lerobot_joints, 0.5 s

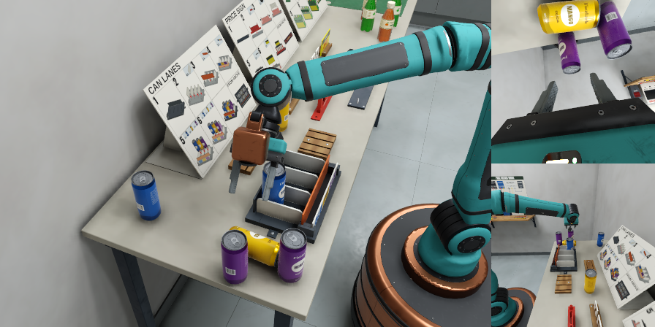R joints -6 0 102 46 65 -83, 701 212 198, 21 68 -70, -96 29 0, 63. Camera 694 858 861, 2 -74 -67, -100 -2 -1
{"j1.pos": -5.8, "j2.pos": 0.4, "j3.pos": 102.2, "j4.pos": 46.2, "j5.pos": 64.9, "j6.pos": -83.4, "grip.pos": 57}

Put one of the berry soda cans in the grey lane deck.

{"j1.pos": -9.8, "j2.pos": 4.3, "j3.pos": 101.4, "j4.pos": 46.8, "j5.pos": 62.1, "j6.pos": -84.6, "grip.pos": 57}
